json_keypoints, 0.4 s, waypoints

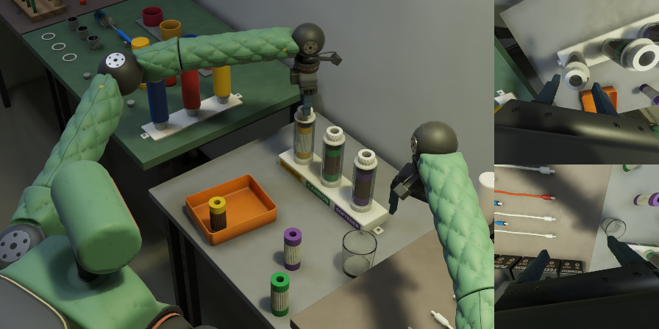R 591 -453 233, 0 0 -100, 0 100 0, 110. L 918 33 148, 0 0 -100, -78 -63 0, 60. Camera -467 -785 1292, 61 45 -65, 58 -81 -2
{"right": {"points": [591.3, -453.6, 352.8, 591.1, -518.5, 232.7, 591.1, -388.5, 232.8]}, "left": {"points": [917.9, 32.7, 267.8, 886.7, 7.8, 147.7, 949.3, 58.2, 147.8]}}

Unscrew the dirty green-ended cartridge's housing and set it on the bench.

{"right": {"points": [591.8, -453.7, 352.7, 591.5, -518.5, 232.6, 591.4, -388.5, 232.8]}, "left": {"points": [908.5, 2.5, 286.1, 869.2, 10.8, 166.0, 947.8, -5.6, 166.1]}}
